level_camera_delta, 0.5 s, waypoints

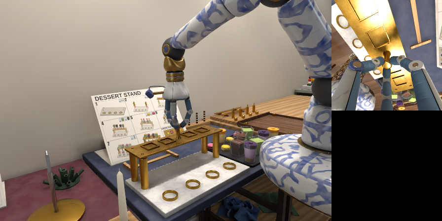R 31 217 747, 2 100 1, 27 -1 96, 15, tips 0 -14 146, 13 8 146, -14 8 146. Base. Camera 399, -1 22 98, 100 4 0

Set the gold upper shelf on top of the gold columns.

R500506500500500500504t500497501i502502500m499501500 B500500500
